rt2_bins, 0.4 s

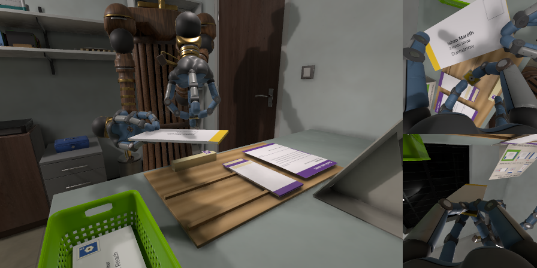R 759 -207 195, 85 52 8, -41 57 71, 5, tips 0 -13 176, 11 -3 176, -1 12 176, -12 1 176. L 780 -89 226, 33 -8 -94, -29 -96 -2, 23, tips 0 22 163, 120 0 175, 0 -21 162, -120 0 175. Base. Camera 1309 -275 330, -90 35 -26, 37 93 -2

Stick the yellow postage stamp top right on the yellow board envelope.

0 137 155 114 125 133 132 255 128 128 128 128 128 128 128 128 128 128 128 128 159 91 124 132 140 90 244 128 128 128 127 128 128 128 128 128 129 128 128 128 128 128
